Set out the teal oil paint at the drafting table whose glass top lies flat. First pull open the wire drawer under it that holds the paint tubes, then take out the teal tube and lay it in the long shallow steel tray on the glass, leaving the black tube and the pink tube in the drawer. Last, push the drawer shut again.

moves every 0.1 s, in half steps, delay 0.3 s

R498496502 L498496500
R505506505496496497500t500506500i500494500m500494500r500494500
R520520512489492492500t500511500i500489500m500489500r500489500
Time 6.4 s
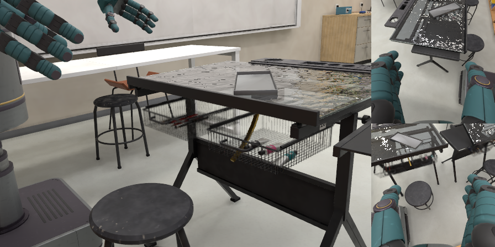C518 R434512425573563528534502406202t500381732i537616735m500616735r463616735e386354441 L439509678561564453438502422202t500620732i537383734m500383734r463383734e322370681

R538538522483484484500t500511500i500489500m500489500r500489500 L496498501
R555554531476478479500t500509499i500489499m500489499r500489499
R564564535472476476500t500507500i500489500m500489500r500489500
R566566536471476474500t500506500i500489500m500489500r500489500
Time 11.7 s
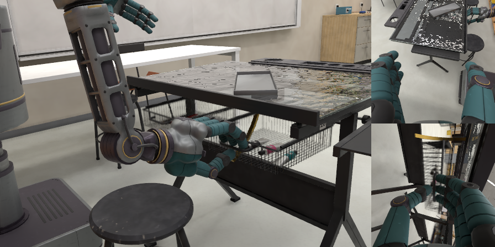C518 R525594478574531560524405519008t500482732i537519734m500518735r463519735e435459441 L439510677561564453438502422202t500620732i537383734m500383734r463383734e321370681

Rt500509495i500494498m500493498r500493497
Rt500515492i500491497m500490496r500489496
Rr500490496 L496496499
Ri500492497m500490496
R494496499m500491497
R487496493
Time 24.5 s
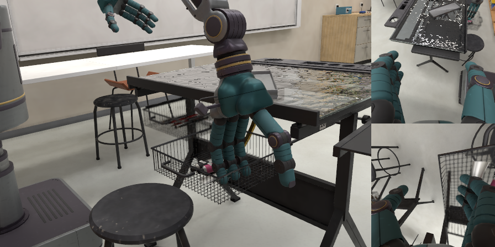C518 R536592432516595473452531582160t500405732i537593735m500592735r463593734e460434511 L439509678561564453438502422202t500620732i537383734m500383734r463383734e321369681

R498470500t500511500i500489500m500489500r500488500
R493454507504502503500t500511500i500488500m500488500r500488500
R483446515507504506500t500508500i500488500m500488500r500488500
R477446524511506506500t500505500i500488500m500488500r500488500
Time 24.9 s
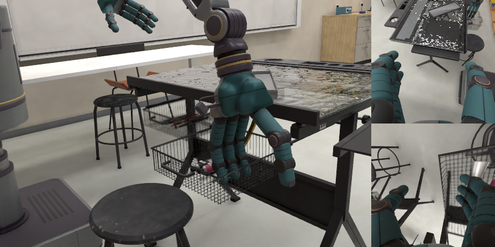C518 R536591432516595473452531582155t500407732i537590735m500590735r463590734e460434512 L439510678561564453438502422202t500620732i537383734m500383734r463383734e321369681

R470452529515506507500t500505500i500488500m500488500r500488500
R467458532514506509500t500506500i500488500m500488500r500488500
R467462534514506509500t500509500i500488500m500488500r500488500e495468493
R464470538516506509500t500510500i500488500m500488500r500488500
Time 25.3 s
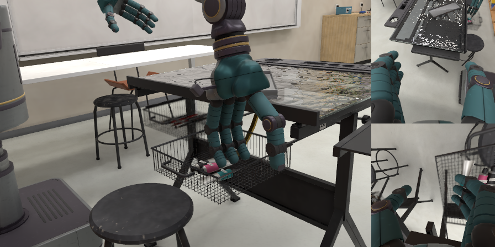C518 R532581435513597478454525585131t500416732i537575735m500575735r463574734e460425513 L439509678561564453438502422202t500620732i537383734m500383734r463383734e321369681

R460482537516506509500t500510500i500488500m500488500r500488500
R457496540516506509500t500510500i500488500m500488500r500488500
R459508541514506509500t500511500i500488500m500488500r500488500
R465510534513506509500t500512500i500488500m500488500r500488500
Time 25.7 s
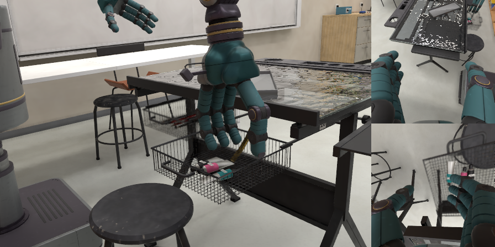C518 R525575443507599487456514589107t500425732i537561735m500560735r463560734e458415512 L439510678561564453438502422202t500620732i537383734m500383734r463383734e321370681

R472510525511504506500t500512500i500488500m500488500r500488500
R480506516509504504500t500512500i500488500m500488500r500488500
R485504511t500512500i500488500m500488500r500488500
R493500507t500512500i500495500m500495500r500490500
